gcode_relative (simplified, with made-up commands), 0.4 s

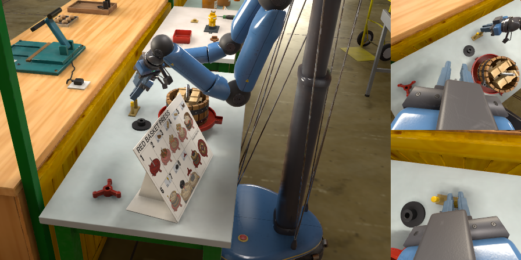R 665 -124 829, 57 20 -79, 33 -94 0, 13. L 533 209 1076, 46 -39 -80, -65 -76 0, 26. Base. Camera 137 1609 1761, 11 -84 -53, -99 -15 3

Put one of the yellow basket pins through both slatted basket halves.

T1 G91 G1 X0.3 Y0.1 Z16.8 A0.0 B0.0 C0.0 S0.4
